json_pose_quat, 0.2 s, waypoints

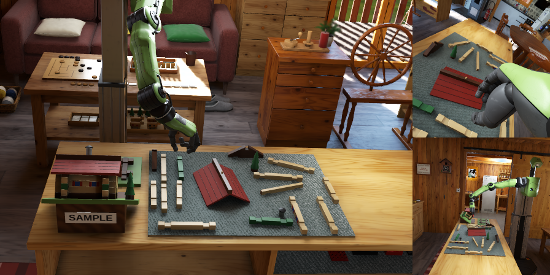R 154 -707 200, 0 12 -99, 100 -3 -1, 26, tips 15 26 124, 24 68 125, 6 68 125, -10 40 66. Base. Camera 38 -2123 1036, 12 87 -49, 99 -9 8
{"arm": {"position": [0.154, -0.707, 0.200], "rotation": [0.044, -0.717, -0.695, -0.041], "gripper": 0.026, "thumb": [0.015, 0.026, 0.124], "index": [0.024, 0.068, 0.125], "middle": [0.006, 0.068, 0.125], "ring": [-0.010, 0.040, 0.066]}, "base": [0.000, 0.000, 0.000]}

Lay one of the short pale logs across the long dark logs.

{"arm": {"position": [0.154, -0.708, 0.171], "gripper": 0.027, "ring": [-0.010, 0.041, 0.066]}}
